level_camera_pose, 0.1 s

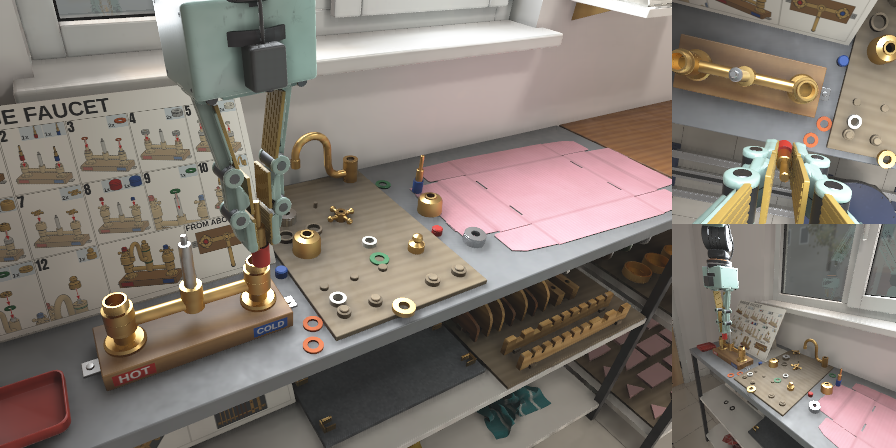R -72 316 458, 5 100 -1, 83 -4 55, 14. Camera 1303, 3 56 83, 100 -5 0
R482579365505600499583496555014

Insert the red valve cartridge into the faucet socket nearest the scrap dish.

R468578363503600499586498552009
